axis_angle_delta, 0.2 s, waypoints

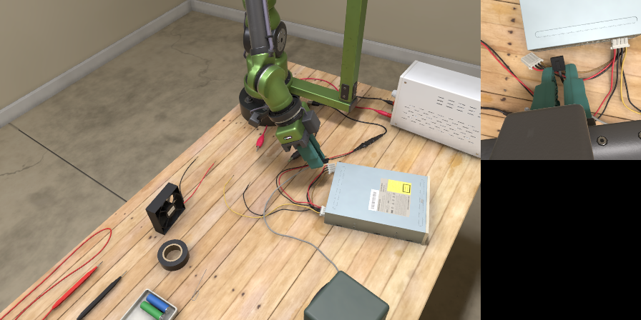R 180 250 837, -14 44 -89, 94 34 2, 12. Camera 704 532 1444, -51 -49 -71, -61 79 -11

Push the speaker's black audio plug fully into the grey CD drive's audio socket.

position: -0.7 0.2 -0.2; rotation: 0.02 0.58 -0.82 2.4; gripper: 0.0
